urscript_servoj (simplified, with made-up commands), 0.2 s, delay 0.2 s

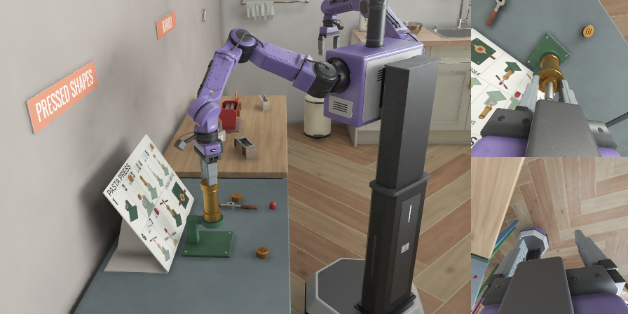R joints 132 9 -13 54 32 -93 12, 623 -387 377, 0 0 -100, 0 -100 0, 94. L joints 125 38 -90 96 86 -78 152, 70 708 246, 0 0 -100, -98 20 0, 40. Torso joints 803. Base. Camera -981 1351 873, 74 -53 -42, -59 -80 -4
right: servoj([2.3018, 0.1506, -0.2329, 0.9351, 0.5620, -1.6245, 0.2029])
right: rq_move(0)
left: servoj([2.1805, 0.6643, -1.5650, 1.6794, 1.4947, -1.3678, 2.6523])
left: rq_move(147)
set_torso([0.803])
set_base([0.000, 0.000, 0.0000])

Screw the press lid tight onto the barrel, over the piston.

right: servoj([2.3005, 0.1513, -0.2327, 0.9334, 0.5623, -1.6253, 0.2031])
left: servoj([2.1808, 0.6624, -1.5647, 1.6796, 1.4932, -1.3673, 2.6590])
left: rq_move(255)
set_base([0.000, 0.000, -0.0002])
